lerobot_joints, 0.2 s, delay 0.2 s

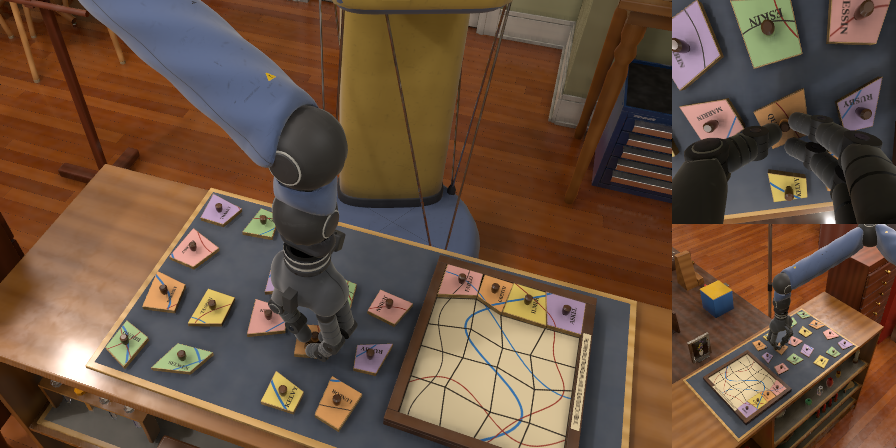R joints 97 35 -115 93 -69 4 92, 814 -222 838, 0 0 -100, 56 83 0, 4, tips 0 -14 176, 15 14 177, -15 12 177. Torso joints 707. Base. Camera 1330 -193 1646, -68 1 -74, 1 100 0
{"j1.pos": 96.6, "j2.pos": 34.5, "j3.pos": -114.9, "j4.pos": 93.0, "j5.pos": -68.6, "j6.pos": 3.9, "j7.pos": 91.9, "grip.pos": 3, "thumb_x.pos": 0.0, "thumb_y.pos": -13.9, "thumb_z.pos": 175.6, "index_x.pos": 15.2, "index_y.pos": 14.1, "index_z.pos": 177.5, "middle_x.pos": -15.2, "middle_y.pos": 11.9, "middle_z.pos": 176.7, "t1.pos": 707.0, "forward.pos": 0.0, "left.pos": 0.0, "turn_left.pos": 0.0}

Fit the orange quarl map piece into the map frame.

{"j1.pos": 97.4, "j2.pos": 34.7, "j3.pos": -114.5, "j4.pos": 93.5, "j5.pos": -69.5, "j6.pos": 4.5, "j7.pos": 91.6, "grip.pos": 0, "thumb_x.pos": 0.0, "thumb_y.pos": -12.2, "thumb_z.pos": 175.1, "index_x.pos": 15.2, "index_y.pos": 11.1, "index_z.pos": 176.5, "middle_x.pos": -15.2, "middle_y.pos": 10.9, "middle_z.pos": 176.8, "t1.pos": 707.0, "forward.pos": 0.0, "left.pos": 0.0, "turn_left.pos": 0.0}
